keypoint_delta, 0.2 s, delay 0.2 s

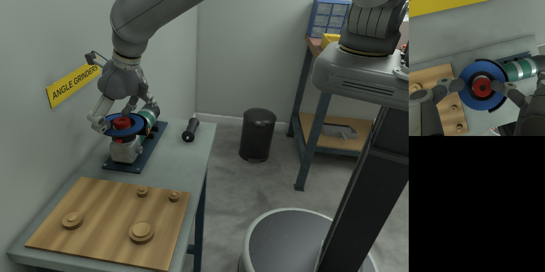R -215 373 649, -29 94 18, 45 -3 89, 51, tips 0 -37 158, 30 124 157, 0 38 161, -30 124 157. Camera 512, 2 53 85, 100 -4 0

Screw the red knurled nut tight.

R530501484503500503499500494t500499501i500499501m500495499r500500500
